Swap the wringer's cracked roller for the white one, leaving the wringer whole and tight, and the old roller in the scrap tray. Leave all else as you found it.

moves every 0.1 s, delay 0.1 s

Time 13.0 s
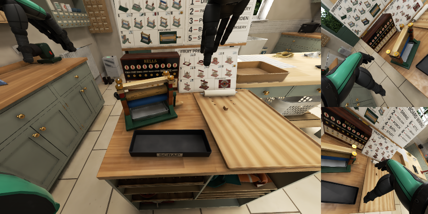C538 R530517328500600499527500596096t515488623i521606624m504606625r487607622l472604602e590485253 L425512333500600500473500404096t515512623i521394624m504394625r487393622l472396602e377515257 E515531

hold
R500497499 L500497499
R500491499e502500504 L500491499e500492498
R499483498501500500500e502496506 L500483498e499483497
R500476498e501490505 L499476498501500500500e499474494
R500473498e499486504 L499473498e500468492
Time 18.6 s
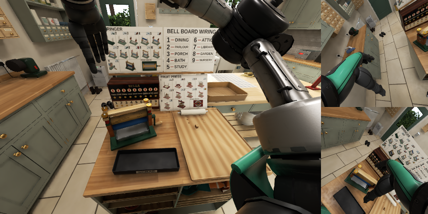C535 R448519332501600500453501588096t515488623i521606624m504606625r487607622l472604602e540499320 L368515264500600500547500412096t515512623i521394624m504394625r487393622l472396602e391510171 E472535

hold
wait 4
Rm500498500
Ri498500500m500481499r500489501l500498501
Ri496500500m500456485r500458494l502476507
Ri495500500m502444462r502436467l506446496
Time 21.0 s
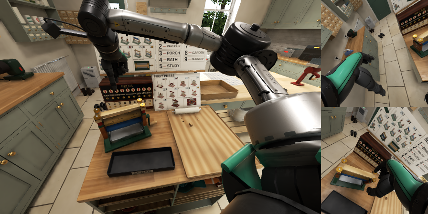C535 R459544351500600499481501598035t515512624i515581625m506544574r490540566l478539560e548509326 L377515277500600500549500413096t515512623i521394624m504394625r487393622l472396602e396496176 E471535

R519536529500513500500t500501500i500497500m501500500r500501500l501500500
R519536530500514500500i500505500m500500501r500500501
R519535529500514500500l500500501
R519535528500513500500
R517532525501512500500
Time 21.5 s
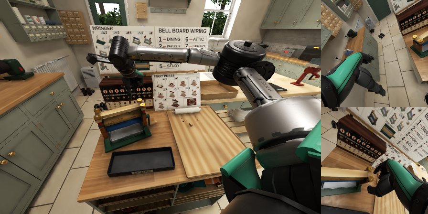C535 R470565368500600499508501600031t515515624i515578625m506544575r490540566l479539560e553519329 L377515277500600500549500413096t515512623i521394624m504394625r487393622l472396602e396496176 E471535

R514526521501510500500
R509517514500507500500
R504507506
R501501501
R500499499501500500500
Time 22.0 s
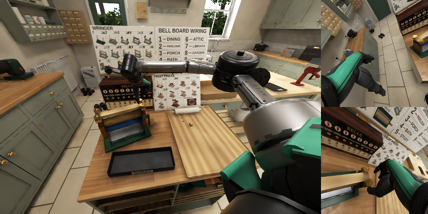C535 R475575376500600499521501598032t515515624i515579625m506544575r490540566l479539560e553523330 L377515277500600500549500413096t515512623i521394624m504394625r487393622l472396602e396496176 E471535

hold
R500500500
hold
hold
R501501499
R505510498
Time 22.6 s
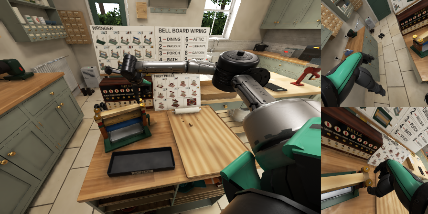C535 R475575376500600500521500598032t515515624i515579625m506544575r490540566l479539560e553523330 L377515277500600500549500413096t515512623i521394624m504394625r487393622l472396602e396496176 E471535

R510520497
R508523498
R503519498
R499511491
R496504484
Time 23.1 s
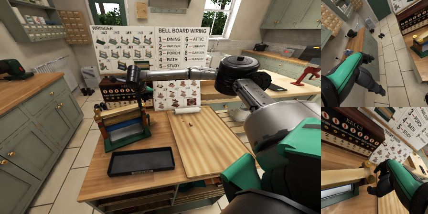C535 R478584374500600500521500598032t515515624i515579625m506544575r490540566l479539560e556526330 L377515277500600500549500413096t515512623i521394624m504394625r487393622l472396602e396496176 E471535

R492500485
R490499490
R489499493
R490499493i500491501
R493499491i500489501e494497500
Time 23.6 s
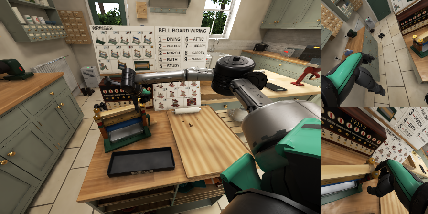C535 R473584369500600500521500598037t515515624i515588625m506544575r490540566l479539560e552526330 L377515277500600500549500413096t515512623i521394624m504394625r487393622l472396602e396496176 E471535

R496499489i501486500e497497500
R500500486i501483500e502496499
R503500485i500479499e504500500
R509500486i499478499e508501499 Le501500500
R514499490i497480498
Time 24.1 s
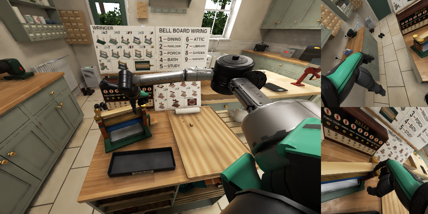C535 R473585364500600500519500598029t515514624i518573625m506544575r490540566l479539560e554526330 L377516277500600500549500413096t515512623i521394624m504394625r487393622l472396602e397496175 E471535

R517500496i498494499
R514499500i498507500
R511500505i499511501
R508500507i499510501
R505500509i500505501
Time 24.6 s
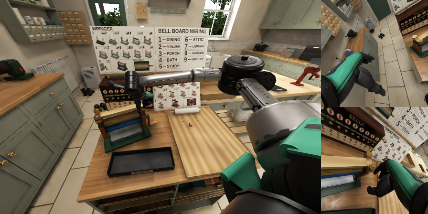C535 R480585364500600500521500598031t515515624i515577625m506544575r490540566l479539560e559525330 L377515277500600500549500413096t515512623i521394624m504394625r487393622l472396602e396496176 E471535

R502499509i500503500
R499499508 L501499500
R495500507i500503500
R491500507i501502500
R487500505
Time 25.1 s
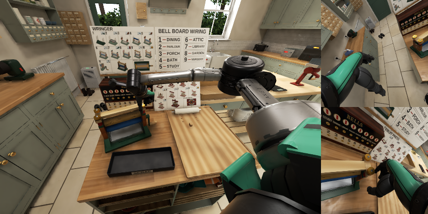C535 R479585368500600500521500598033t515515624i514582625m506544575r490540566l479539560e557526330 L377515277500600500549500413096t515512623i521394624m504394625r487393622l472396602e396496176 E471535

R483500502
R481500498i502496500
R485499490i502493501
R492499483i502490501
R503500480i501487500
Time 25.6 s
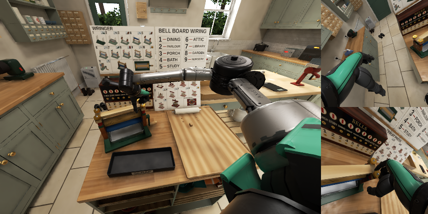C535 R472584367500600500521500598038t515514624i517590626m506544575r490540566l479539560e552526330 L377515277500600500549500413096t515512623i521394624m504394625r487393622l472396602e397496176 E471535

R513500481i500483500
R523500489i497483499
R528500501i496492499
R520500512i498499499
R508501517i498505500
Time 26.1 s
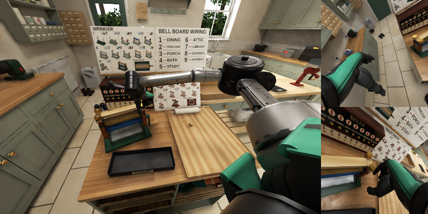C535 R480584365500600501520499598028t515515624i516571625m506544575r490540566l479539560e559526330 L377515277500600500549500413096t515512623i521394624m504394625r487393622l472396602e396496176 E471535

R493501516i499507500
R483500511i499507501
R479499504
R479498497
R484499489i503494500
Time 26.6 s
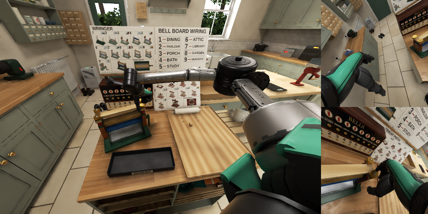C535 R474585370501600500521500598036t515515624i513587625m506544575r490540566l479539560e553526331 L377515277500600500549500413096t515512623i521394624m504394625r487393622l472396602e396496176 E471535

R491499483i503491500
R502500479i502487500
R512499480i500483500
R522499489i497481499
R529500500i495487498
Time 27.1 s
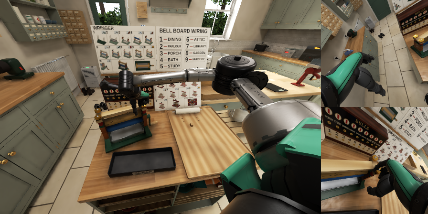C535 R475584362500600500519500598031t515514624i520576626m506544575r490540566l479539560e555526330 L377515277500600500549500413096t515512623i521394624m504394625r487393622l472396602e397496176 E471535

R522500511i497498499
R509501517i498504500
R493501516i499507501
R482500511i500508501
R479499504
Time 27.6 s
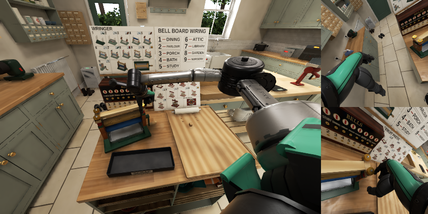C535 R479585368501600500521500598030t515515624i514576625m506544575r490540566l479539560e558526330 L377515277500600500549500413096t515512623i521394624m504394625r487393622l472396602e396496176 E471535

R479499497i502501500
R484499489i502495500
R491499483i502491501e495495500 Le501500500
R502499480i501487501
R512499480i499483500
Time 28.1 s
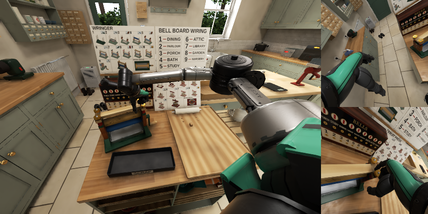C535 R473584365500600501520499598038t515514624i519592626m506544575r490540566l479539560e553525330 L377515277500600500549500413096t515512623i521394624m504394625r487393622l472396602e397496175 E471535

R522500488i497480499
R529500499i494482498
R524499510i496497499
R510500517i498501500
R494501517i499507501
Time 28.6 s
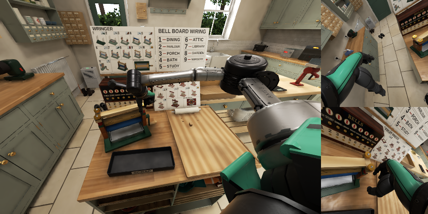C535 R480584367500600500521500598028t515515624i515570624m506544575r490540566l479539560e559525330 L377514277500600500549500413096t515512623i521394624m504394625r487393622l472396602e395496176 E471535

R484500512i500508501
R486499505500500500500i500507501
Ri502503500
Ri502498500
Ri502496500
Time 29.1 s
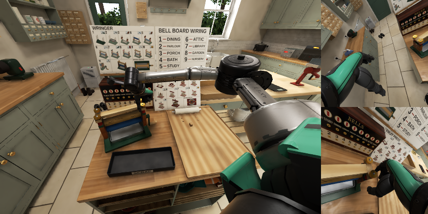C535 R477584370500600500521500598034t515515624i514584625m506544575r490540566l479539560e556525330 L377515277500600500549500413096t515512623i521394624m504394625r487393622l472396602e396496176 E471535

R497500498i502495500
R490499497i502494500
R483499495i502493500
R484499489i502491500
R491500482i501488500
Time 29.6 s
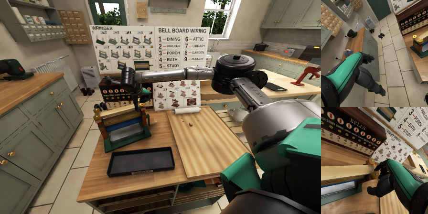C535 R473584369500600500521500598036t515514624i517586625m506544575r490540566l479539560e552525330 L377515277500600500549500413096t515512623i521394624m504394625r487393622l472396602e396496176 E471535

R503500479i500487500
R514500481i499486499
R523499491i498492499
R525500502i498499500
R518500511i498505500
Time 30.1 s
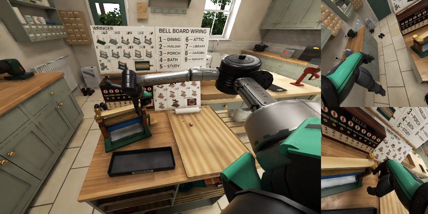C535 R478583363500600500520500598028t515514624i517571625m506544575r490540566l479539560e556525331 L377515277500600500549500413096t515512623i521394624m504394625r487393622l472396602e397496176 E471535

R507500516i498507500
R493500515
R484500511i500504500
R480499504
R479499498i502498501
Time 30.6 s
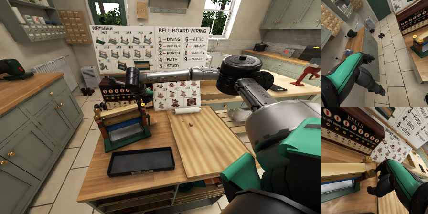C535 R476584370500600500521500598035t515515624i513585625m506544575r490540566l479539560e555525330 L377515277500600500549500413096t515512623i521394624m504394625r487393622l472396602e396496176 E471535

R484499489i502494501
R491500482i502490501
R502500479i501487500
R512500480i500483499
R523500488i497481499
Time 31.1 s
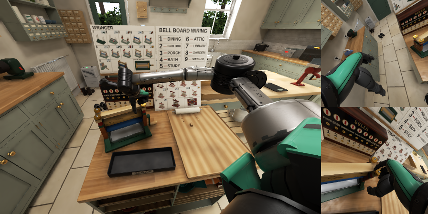C535 R473583363499600500519500598033t515514624i520582626m506544575r490540566l479539560e555525330 L377515277500600500549500413096t515512623i521394624m504394625r487393622l472396602e398496175 E471535

R529500500i496488498
R521500511i498498500
R508501517i499504500
R493501516i499508501
R483500511
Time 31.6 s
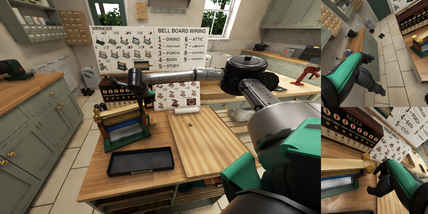C535 R480584368500600500521500598030t515515624i515575625m506544575r490540566l479539560e558526330 L377514277500600500549500413096t515512623i521394624m504394625r487393622l472396602e396496176 E471535

R479499504i500505500
R479500497
R486500489i501494500
R494500482i501491500
R504500480i500490500e505496499
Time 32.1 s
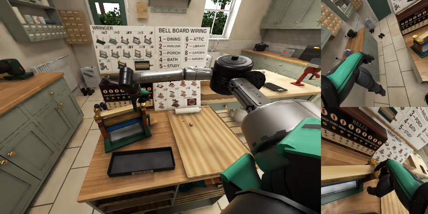C535 R472583367500600500520500598036t515515624i517587625m506544575r490540566l479539560e552525330 L377515277500600500549500413096t515512623i521394624m504394625r487393622l472396602e397496176 E471535

R514500481i499487500
R524499490i497489500
R526499502
R518500512i498501500
R506501517i499504500
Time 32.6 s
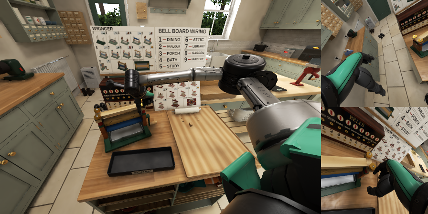C535 R480583365500600500520500598029t515515624i516574626m506544575r490540566l479539560e559525330 L377514277500600500549500413096t515512623i521394624m504394625r487393622l472396602e396496176 E471535

R493501515i499505500
R486500512
R490500515i500502500
R498501519
R502501514
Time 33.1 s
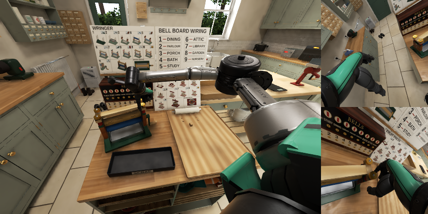C535 R477584372500600500521500598032t515515624i515580626m506544575r490540566l479539560e556525330 L377515277500600500549500413096t515512623i521394624m504394625r487393622l472396602e397496176 E471535

hold
hold
hold
hold
hold
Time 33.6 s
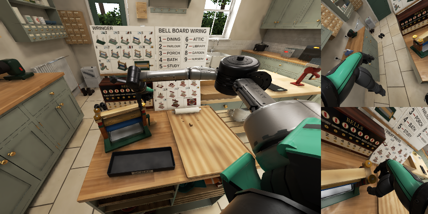C535 R478584375500600500521500598032t515515624i515580626m506544575r490540566l479539560e556526330 L377515277500600500549500413096t515512623i521394624m504394625r487393622l472396602e397496176 E471535

hold
R500499500
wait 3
Rt500505500i500495500
hold
Rt500505500i500495500
Rt500504500i500494500
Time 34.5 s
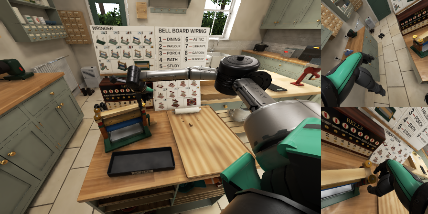C535 R478584375500600500521500598026t515519624i515575626m506544575r490540566l479539560e556526330 L377515277500600500549500413096t515512623i521394624m504394625r487393622l472396602e397496176 E471535

Rt500504500i500494500
Rt500504500i500494500
Rt500504500i500494500
Rt500504500i500494500
Rt500504500i500494500
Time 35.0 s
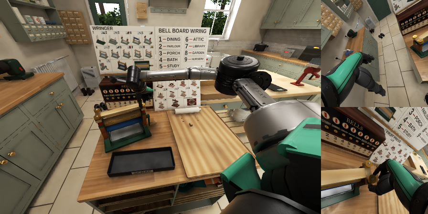C535 R478584375500600500521500598016t515524624i515567626m506544575r490540566l479539560e556526330 L377515277500600500549500413096t515512623i521394624m504394625r487393622l472396602e397496176 E471535

Rt499504500i500494500
Rt500503499i500495498m500500499r500500499
Rt500508498i501491497m500500497r500500498l500500498
Rt501514496i502486495r500500497l501500497
Rt501515496m500500497r500500497
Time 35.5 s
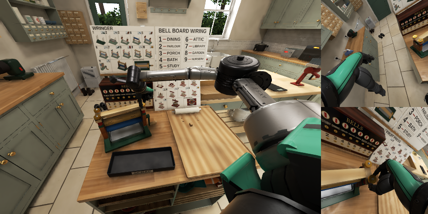C535 R478584375500600500521500598013t515526624i515564625m506544572r490540565l479539558e556526330 L377515277500600500549500413096t515512623i521394624m504394625r487393622l472396602e397496176 E471535

Ri502486496m500500497r500500497l501501497
Rm500500497r500500497
Rt502514497m500500497r500500497l500500498
Rm500500497r500500497l500500498
hold
